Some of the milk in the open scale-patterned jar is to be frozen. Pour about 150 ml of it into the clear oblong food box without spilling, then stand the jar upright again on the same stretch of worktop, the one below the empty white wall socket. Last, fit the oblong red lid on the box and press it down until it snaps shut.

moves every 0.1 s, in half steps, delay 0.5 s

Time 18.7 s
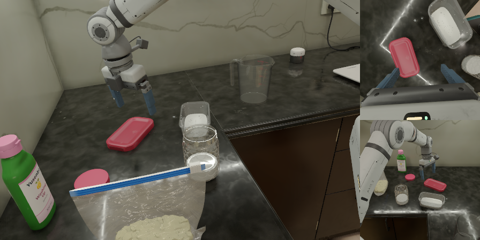C530 R460587421506599509586499448110e538496391

hold
hold
hold
hold
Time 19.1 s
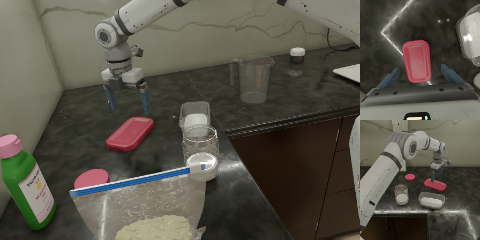C530 R454594433501600500592499462110e535506399

hold
R497508494
R493522489
R490546483
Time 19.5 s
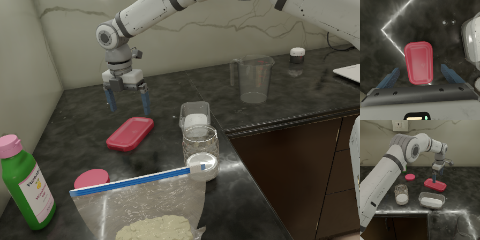C530 R454594433500600500593500463110e534507399

R488564483
R493566487
R496554496
R500538500
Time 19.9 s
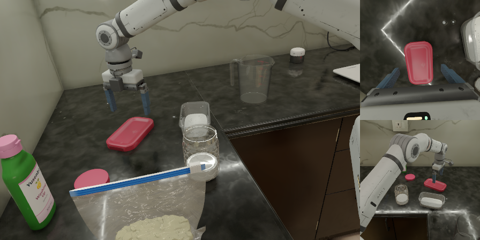C530 R453596432500600500593500463110e534508399

R500526500
R500512500
hold
hold
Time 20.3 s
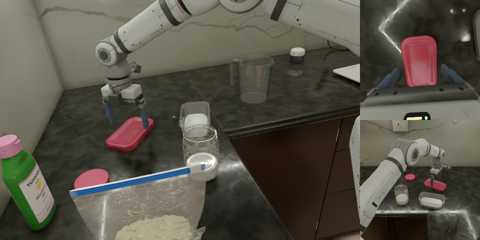C530 R451607430501600500593500463110e531514398

R500500498500500502460
R500500498500500502460
R502498500500500500460
R500498500500500500460
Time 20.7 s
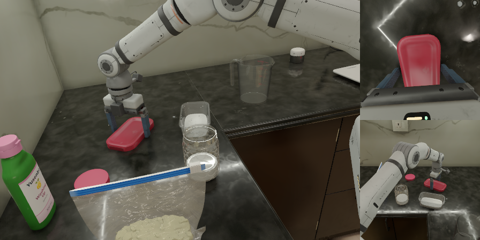C530 R451612430500600500593500463110e530516399

R500500500500500500490
R500500500500500500490
R500498500500500500490
hold
